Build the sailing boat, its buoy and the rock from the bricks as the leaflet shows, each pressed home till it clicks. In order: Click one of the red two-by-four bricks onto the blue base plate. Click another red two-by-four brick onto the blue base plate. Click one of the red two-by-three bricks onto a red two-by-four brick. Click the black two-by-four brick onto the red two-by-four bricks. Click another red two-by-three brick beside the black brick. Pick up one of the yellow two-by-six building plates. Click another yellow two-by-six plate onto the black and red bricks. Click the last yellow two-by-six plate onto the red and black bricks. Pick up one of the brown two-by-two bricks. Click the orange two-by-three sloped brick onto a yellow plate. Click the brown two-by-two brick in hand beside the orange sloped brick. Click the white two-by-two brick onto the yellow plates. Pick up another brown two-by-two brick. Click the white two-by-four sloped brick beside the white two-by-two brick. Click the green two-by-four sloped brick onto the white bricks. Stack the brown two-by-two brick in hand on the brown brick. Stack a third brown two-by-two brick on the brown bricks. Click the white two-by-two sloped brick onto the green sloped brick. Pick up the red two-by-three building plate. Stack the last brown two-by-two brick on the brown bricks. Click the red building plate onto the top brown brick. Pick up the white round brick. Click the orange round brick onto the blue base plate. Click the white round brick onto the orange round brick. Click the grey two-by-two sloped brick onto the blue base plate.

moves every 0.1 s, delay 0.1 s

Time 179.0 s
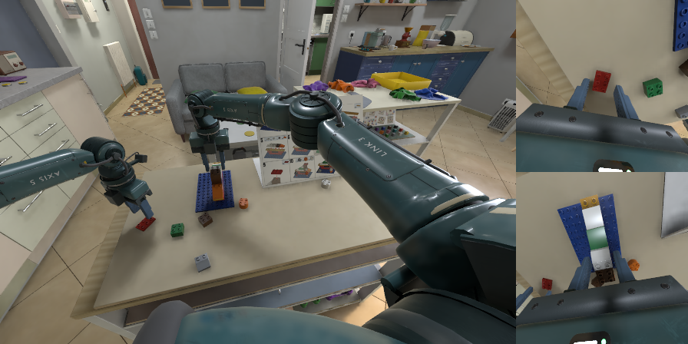C540 R465601370502600500598498519040e525538328 L413614335500600500593500463045e391546265 E477540

hold
L500512500
L500523500500501500500
L500523500
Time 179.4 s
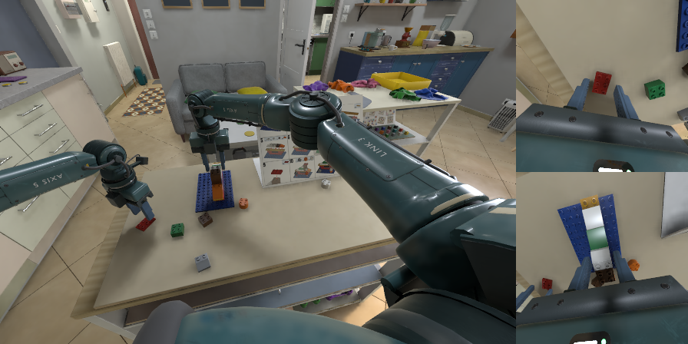C540 R464601370502600500598498519040e525538328 L413618335500600500593500463045e391547265 E477540

L499516499
L500509499
L500503500
hold
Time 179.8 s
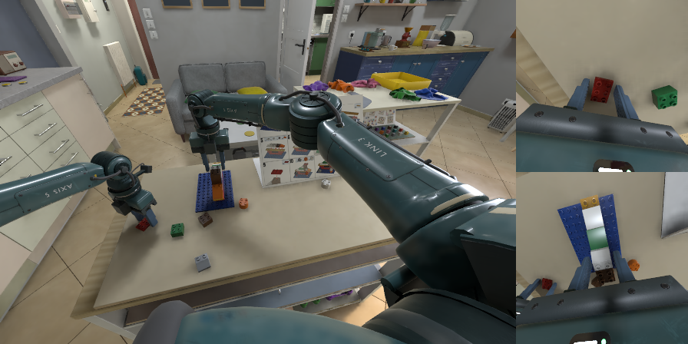C540 R464601370502600500598498519040e525538328 L413624335500600500593500462045e392550266 E477540

L500499500500500500460
L500500500500500500460
L500500500500500500460
L500500500500500500466
